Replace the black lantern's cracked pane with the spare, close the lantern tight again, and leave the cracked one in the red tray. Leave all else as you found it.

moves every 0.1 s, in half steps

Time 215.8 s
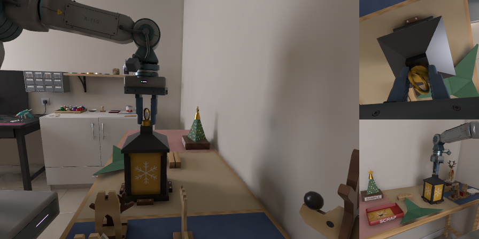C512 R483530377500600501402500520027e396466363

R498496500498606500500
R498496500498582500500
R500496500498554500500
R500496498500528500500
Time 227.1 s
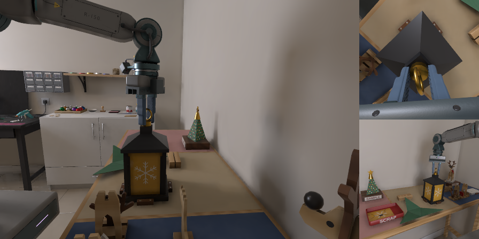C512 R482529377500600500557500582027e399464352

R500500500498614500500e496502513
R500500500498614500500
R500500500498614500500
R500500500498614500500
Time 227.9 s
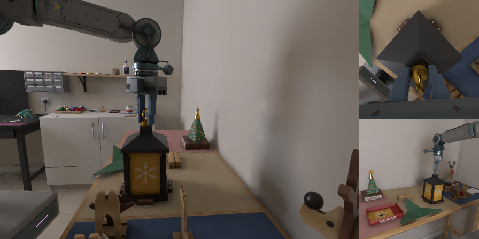C512 R482530377500600500577500436027e398465355

R502500500498614500500
R502498500498614498500e496502515
R502498500498614498500
R500498500498614498500
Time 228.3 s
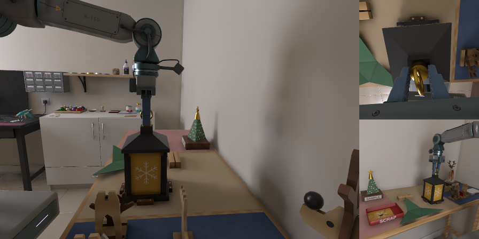C512 R482530377500600500515500401027e397465357

R500498500498614498500
R500498500498614500500
R500498500498612500500
R500498500498612500500
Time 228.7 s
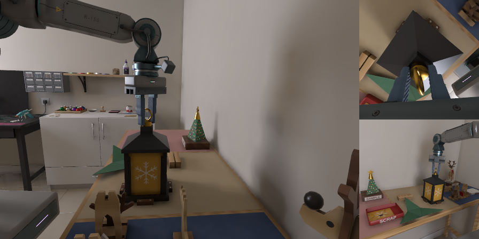C512 R482530377500600501430501429027e397465358

R500498498498614500500e497504521
R500498498498614500500
R500498500498614500500
R500496498498614500500
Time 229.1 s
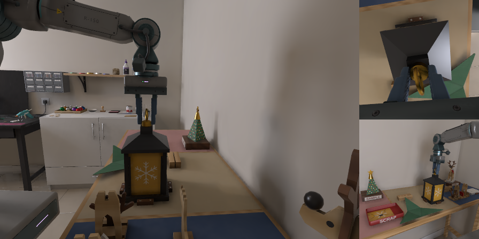C512 R483530377500600501400500503027e396466362

R498496498498614500500
R498496500498608500500e498506529
R498496500498584500500
R498498500498554500500
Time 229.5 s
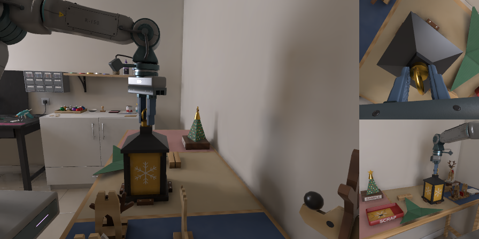C512 R482530377500600500428500570027e395467367

R500498498500526500500
hold
R500498500500502500500
hold
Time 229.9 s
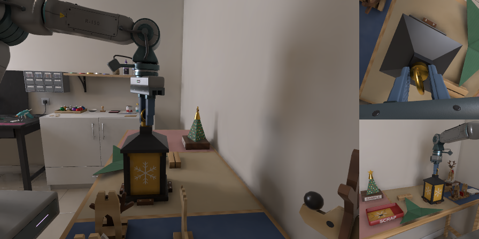C512 R482530377500600500437500578027e395467368

hold
hold
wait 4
R500500500500484500521
R500500500500462500500
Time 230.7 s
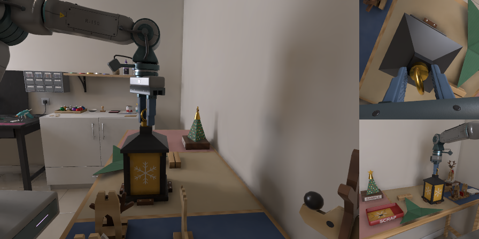C512 R482530377500600500431500573047e395467367

R500500500500434500500
R500500500500412500500
R500500498500400500500
R500500500500398502500
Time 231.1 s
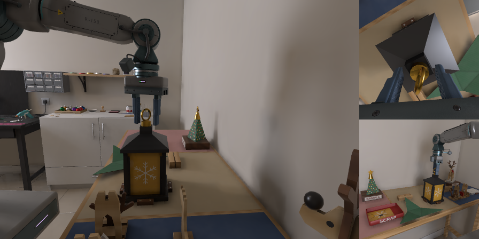C512 R482530377500600500402500517048e396466363

R500500500502398502500
R500500500502398502500
R500500498500398500500e501498492
R500500500500398500500
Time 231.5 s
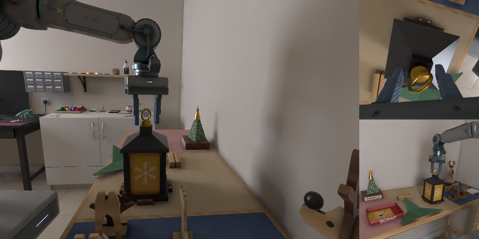C512 R483530377500600500411500454048e397465360

R498500502500398502500
R500498498502398502500
R502500498502398500500
R500500500502398500500
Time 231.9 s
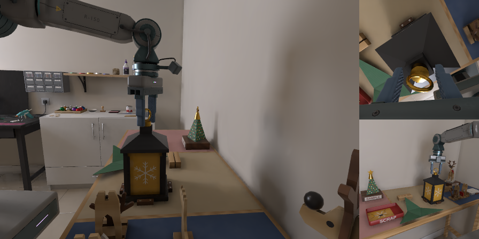C512 R482530377500600500474500403048e397465358

R500500500500398500500
R500500500500402500500
R500500500500424500500
R500500500500448502460
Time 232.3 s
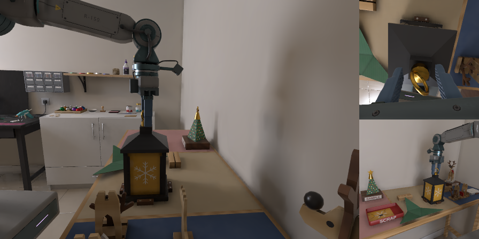C512 R482530377500600500536500407048e398465356

R500500500500476500460
R500500500500498500461
R500500500500518500500
R500500500500538500500
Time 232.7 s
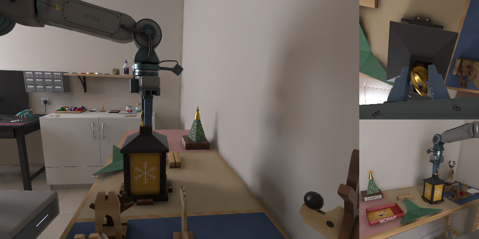C512 R482530377500600500534500406026e398465355

R500500500500568500500e498502512
R500500500500592500500
R500500500498604500500
R500500500498608498500
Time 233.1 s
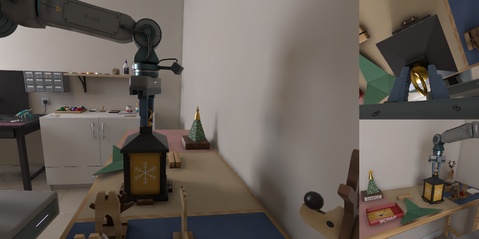C512 R482530377500600501468501405026e397465358

R500500502498608498500
R500500502498604500500
R500500502498580500500
R500500500500552500500
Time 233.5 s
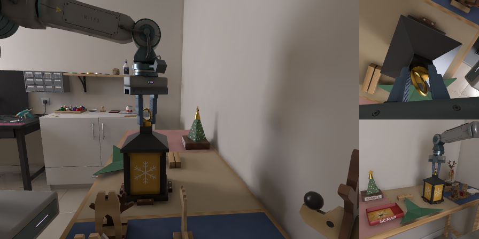C512 R482530377500600500417500444026e397465359

R500500500500526500500
hold
hold
R500500502500484500522
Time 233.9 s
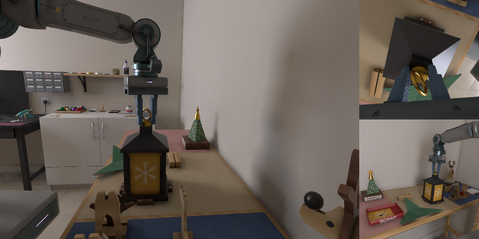C512 R482530377500600500413500450026e396465359

R500500502500464500500
R500500500500434502500e502502502
R500500498500410502500
R500500500500400500500
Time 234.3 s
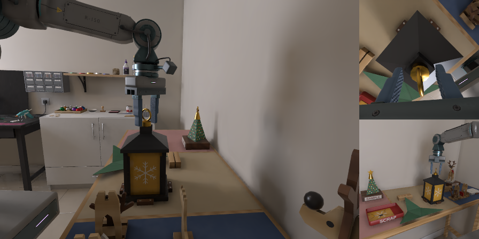C512 R482530377500600500450500413048e397465359

R500498500500398500500
R500500500500398500500
R502500500500398500500
R500500498502398502500
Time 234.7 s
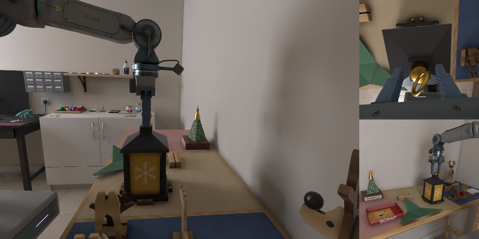C512 R482530377500600500513500401048e397465356

R500500498502398502500
R500500500500398500500
R500500500500398500500
R500500500500396500500e500500500
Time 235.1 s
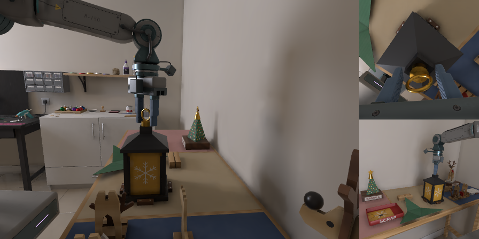C512 R482530377500600500582500443048e398465354

R500500500502398502500
R498500502502398502500
R502500498500402500500
R500500498500422500500
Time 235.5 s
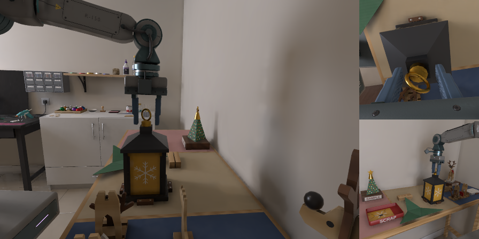C512 R482530377500600500599500511048e398465354

R500500500500448500460
R500500500500476500460
R500500500500498500460
R500500500500518500500
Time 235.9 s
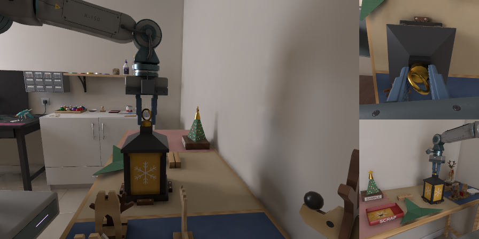C512 R482530377500600500597500525027e398465353

R500500500500538500500
R502500500500568500500
R502500500500594500500
R502500500500606500500
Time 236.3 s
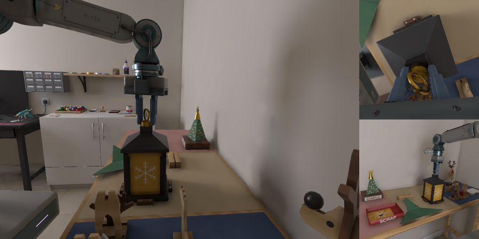C512 R482530377500600500598500482027e398465354

R500500500498608500500
R500500500498610500500e496502515
R500500500498610498500
R500498500498608498500
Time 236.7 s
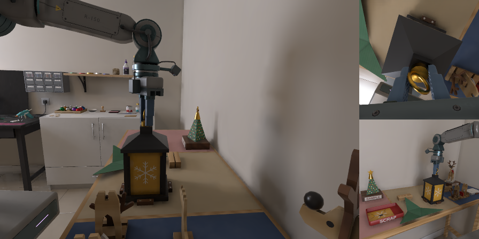C512 R482530377500600500547501412027e398465356

R502498500498608498500
R500498500498608498500
R500498500498610500500
R500498500498610500500
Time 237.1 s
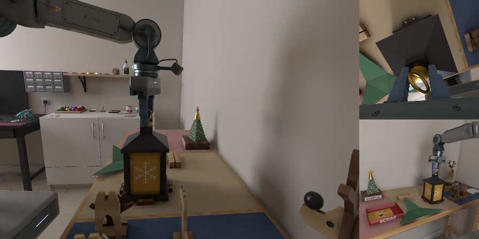C512 R482530377500600501470501404027e397465357

R500498500498608500500
R500498500496608501500e496502519
R500498500498608500500
R500498500498608500500
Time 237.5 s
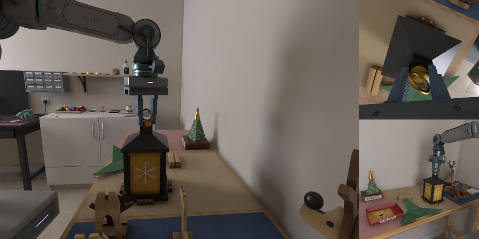C512 R482530377500600501412500453027e396465360

R500498500498610500500
R500498500498610500500
R500498500498604500500e497506523
R500498500498580500500
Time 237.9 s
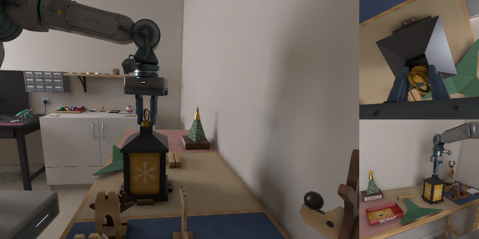C512 R482530377500600500404500526027e396466363

R500498500498554500500
R500498500500530500500
hold
hold
R500498500500496500500
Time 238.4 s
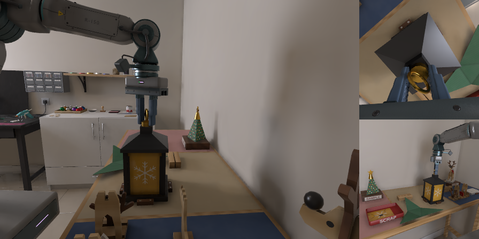C512 R482530377500600500409500542027e396466364

R500498500500490500521
hold
R500498500500494500500
hold
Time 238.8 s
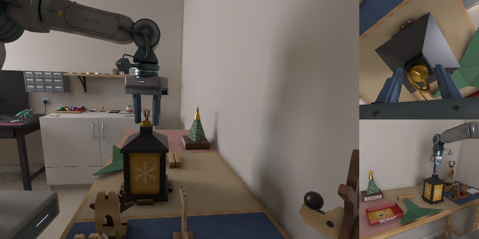C512 R482530377500600500407500537048e396466364

hold
R500490500
R500478500
R498460498502498498500
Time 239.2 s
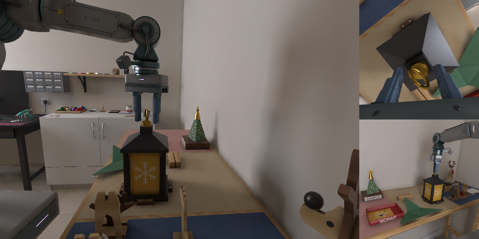C512 R482528377500600500407500537048e396466364

R498444498503492494500
R494434497504482483500
R488432498507470473522
R481436492507460461500
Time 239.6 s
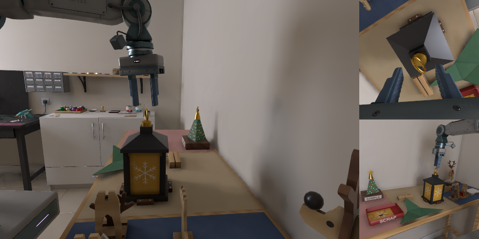C512 R481515377512599504404510525060e389463353

R476444489506452453500
R475452491504454453500e445502338
R475456493501462458500
R481468494498474470500
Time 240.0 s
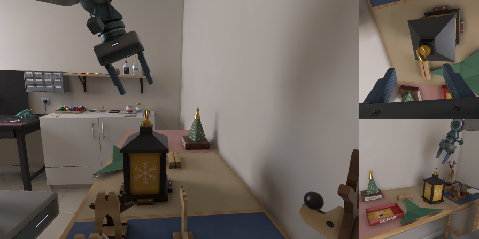C512 R476504374541590515409542496070e378462321

R487480496498486482500
R496492499499494492500
hold
hold
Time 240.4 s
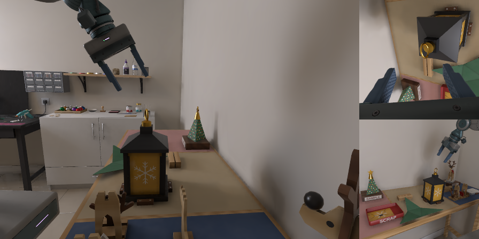C512 R474502374547586517414549489070e375463315

R500500498
hold
hold
hold
hold
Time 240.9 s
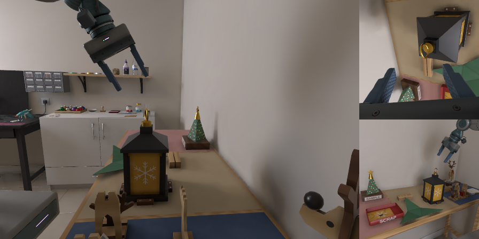C512 R474502374547587517414549489070e375463315

hold
hold
hold
hold
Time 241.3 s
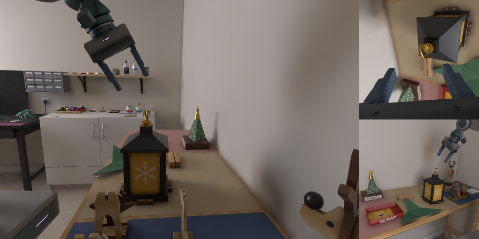C512 R474502374547587517414549489070e375463315

done
